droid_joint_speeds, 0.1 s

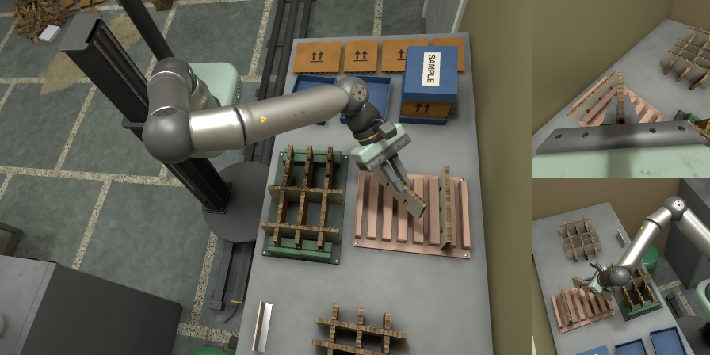R joints 66 60 79 108 -115 71 -82, 632 -239 1033, 53 -54 -66, -71 -70 0, 9. Torso joints 542. Camera 557 -599 1797, -26 41 -88, 96 17 -21

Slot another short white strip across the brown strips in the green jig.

[0.60, -0.11, 0.28, 0.52, 0.00, -0.57, -0.40, 0.94, -0.021]
